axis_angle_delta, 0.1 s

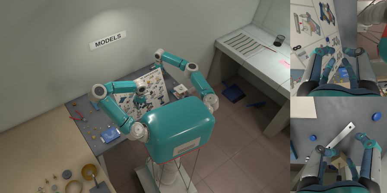R 618 -180 68, -1 0 -100, 84 -54 -1, 33, tips 0 -7 115, 58 0 123, 0 39 123, -58 0 123. L 302 130 150, 0 0 -100, -71 -71 0, 30, tips 0 22 123, 21 0 123, 0 -21 123, -21 0 123. Base. Camera -634 543 1474, 58 -28 -77, -42 -91 2

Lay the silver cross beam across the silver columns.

right position: 0.0 0.0 0.0; gripper: 2.8; thumb: 0.0 0.6 -0.1; index: 0.2 0.0 0.0; middle: 0.0 0.0 0.0; ring: -0.2 0.0 0.0
left position: 0.0 0.0 0.0; thumb: 0.0 0.0 0.0; index: 0.0 0.0 0.0; middle: 0.0 0.0 0.0; ring: 0.0 0.0 0.0
base: 0.0 0.0 0.0
